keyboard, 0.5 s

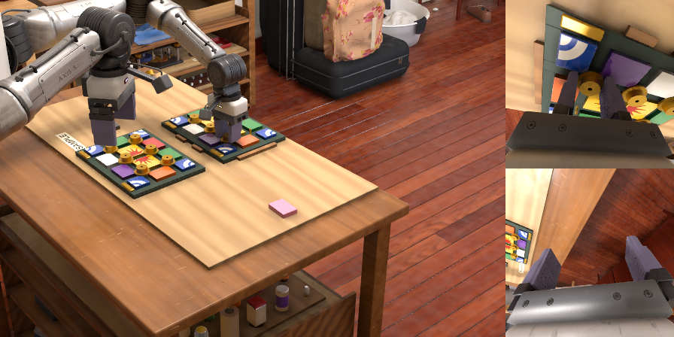R -246 633 1281, 0 100 0, -19 0 -98, 94. L -70 943 1852, 0 100 0, -75 0 66, 34. Base. Camera 991, 0 49 87, 100 1 0

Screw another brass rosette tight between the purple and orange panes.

L> r1 q60
